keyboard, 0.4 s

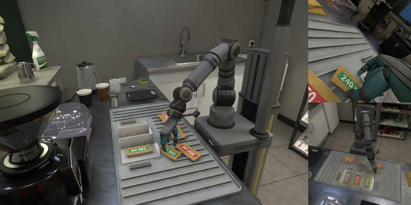R 48 470 627, 9 99 -10, -78 1 -63, 24, tips 13 14 104, 12 65 105, 5 36 62. Base. Camera 509, -1 40 92, 100 3 0

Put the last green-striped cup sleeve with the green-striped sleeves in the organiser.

> f10 x1
